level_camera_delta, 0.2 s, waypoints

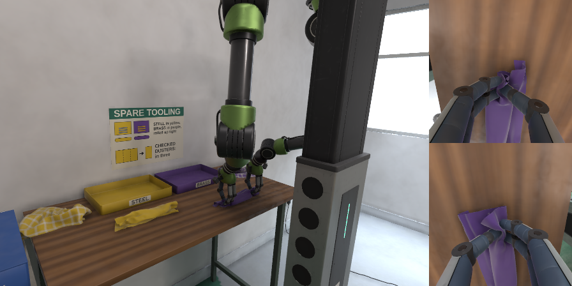R 205 477 1169, 0 100 0, 66 0 -75, 0, tips 0 -6 146, 12 7 147, -12 8 148. L 67 479 1045, 0 100 0, -67 0 75, 0, tips 0 6 146, 12 -6 147, -12 -6 147. Base. Camera 1344, 1 21 98, 100 -4 0

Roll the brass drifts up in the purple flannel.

R509505489500500500500t500527483i500479489m500477487 L509504490500500500500t500473484i500520490m500521489 B500500500
